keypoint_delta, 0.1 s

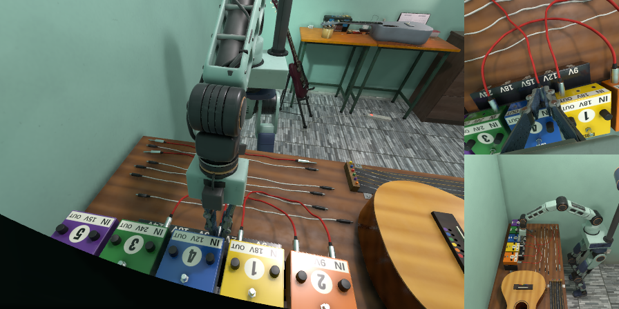R -23 438 227, -2 99 -11, 98 0 -18, 12. Base. Camera 545, 1 69 73, 100 -1 0

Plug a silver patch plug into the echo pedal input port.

R501501505511498491486498495 B500500500
